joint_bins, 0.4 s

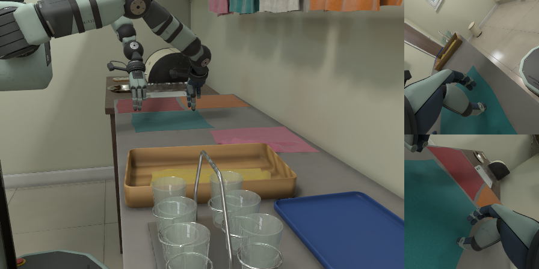R joints 110 -1 27 65 -12 -35 -66, 572 35 50, 0 -1 -100, 14 99 -1, 40, tips 13 13 105, 20 65 105, 5 66 105, -8 34 56. L joints 131 23 21 122 -6 -14 -90, 385 77 54, 0 0 -100, -1 100 0, 40, tips 13 -13 104, 20 -65 105, 5 -66 105, -8 -34 56. Torso joints 675. Base. Camera 239 -1210 342, 27 92 -29, 96 -28 0

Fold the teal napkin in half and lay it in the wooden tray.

111 120 130 91 124 103 124 127 128 128 128 128 128 128 128 128 128 128 128 128 123 120 133 120 126 118 121 127 128 128 128 128 128 128 128 128 128 128 128 128 128 128 128 128
